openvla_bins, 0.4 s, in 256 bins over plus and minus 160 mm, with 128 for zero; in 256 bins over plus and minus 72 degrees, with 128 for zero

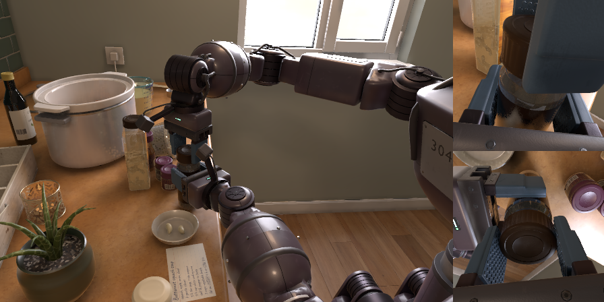R -85 1 700, -3 88 48, -78 -32 54, 51. L -92 50 730, -65 -36 67, 76 -28 58, 52. Camera 484, 4 -88 -48

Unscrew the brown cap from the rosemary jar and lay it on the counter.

129 115 121 128 128 128 111 128 128 128 128 128 128 117
